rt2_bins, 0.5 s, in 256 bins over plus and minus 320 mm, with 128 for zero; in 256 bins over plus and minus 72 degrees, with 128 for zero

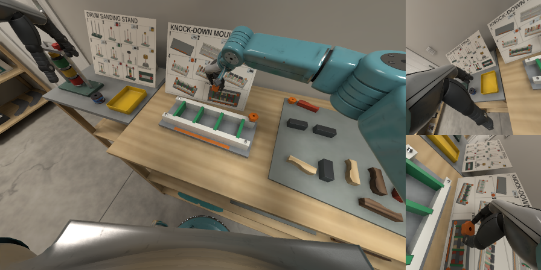R 660 -18 940, 20 -22 -96, 73 69 0, 17, tips 15 24 124, 16 67 125, 6 45 63. L 466 365 1122, 0 0 -100, -97 -25 0, 96, tips 15 12 123, 21 -106 124, 4 -106 125. Base. Camera 164 5 1291, 57 4 -82, 7 -100 0

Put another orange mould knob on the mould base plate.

0 128 128 128 128 128 128 249 128 128 128 128 128 128 128 128 128 128 128 128 128 128 128 0 128 128 128 128 128 128 128 128 128 128 128 134
